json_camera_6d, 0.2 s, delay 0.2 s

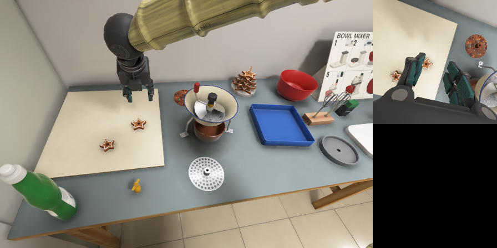R -156 -104 575, -13 34 93, 98 -9 17, 54. Base. Camera 555, 8 -65 -76
{"arm": {"position": [-0.156, -0.104, 0.575], "rotation": [-0.143, -0.937, 0.318, 0.981, -0.091, 0.172], "gripper": 0.054}, "base": [0.000, 0.000, 0.000]}

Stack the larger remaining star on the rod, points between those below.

{"arm": {"position": [-0.183, -0.043, 0.628], "rotation": [-0.143, -0.937, 0.320, 0.980, -0.089, 0.177], "gripper": 0.054}, "base": [0.000, 0.000, 0.000]}
